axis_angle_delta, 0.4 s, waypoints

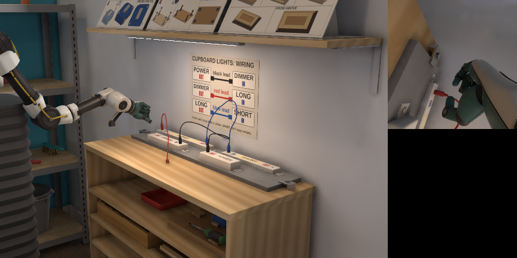R 678 -210 82, 75 -38 -53, 45 89 1, 13, tips 18 27 106, 18 66 108, 6 44 74, -10 40 66, -21 39 60. Base. Camera -561 -1989 568, 63 74 -24, 77 -64 0

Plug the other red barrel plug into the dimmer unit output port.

position: -6.5 -9.7 6.7; rotation: 0.11 0.02 -0.99 28.9; gripper: 1.3; thumb: 0.0 0.0 0.0; index: 0.0 0.0 0.0; middle: 0.0 0.0 0.0; ring: 0.0 0.0 0.0; little: 0.0 0.0 0.0
base: 0.0 0.0 0.0
